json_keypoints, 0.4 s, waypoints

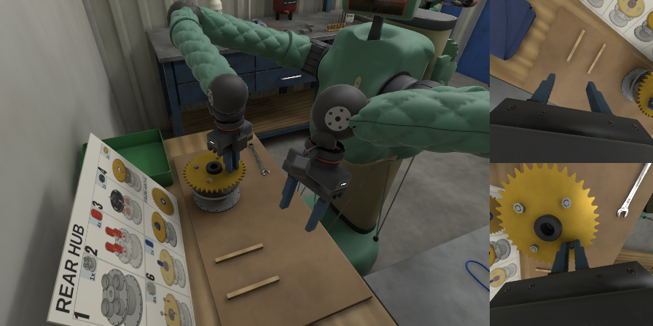R 648 141 130, 0 0 -100, -96 -28 0, 12. L 626 396 190, 30 5 -95, 16 -99 0, 60. Camera 882 673 616, -35 -69 -63, -88 47 -1
{"right": {"points": [648.3, 141.1, 250.3, 663.5, 145.8, 130.3, 632.9, 136.9, 130.3]}, "left": {"points": [589.9, 390.2, 304.4, 632.9, 356.6, 190.3, 620.0, 435.6, 190.2]}}

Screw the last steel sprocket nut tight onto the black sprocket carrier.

{"right": {"points": [649.3, 141.1, 249.7, 669.7, 146.8, 129.7, 628.3, 135.5, 129.8]}, "left": {"points": [590.1, 390.0, 304.4, 633.0, 356.4, 190.3, 620.2, 435.4, 190.3]}}
